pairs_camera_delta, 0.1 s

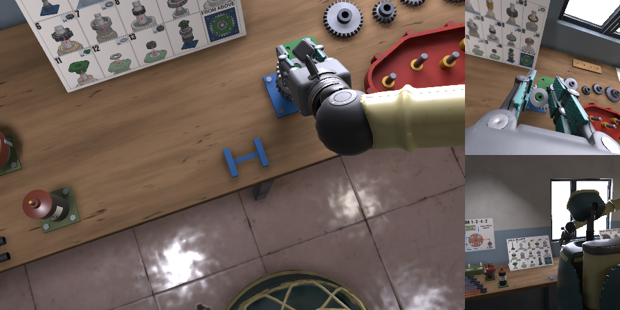R 110 -163 855, -19 -52 83, 96 -27 5, 35. Base. Camera 1822, 0 -20 -98

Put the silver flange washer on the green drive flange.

position x=+13 y=-27 z=+2 rotation rx=+0.2 ry=-0.6 rz=-2.8 grip=-10 | base forward=+0 left=+0 turn_left=+0.0
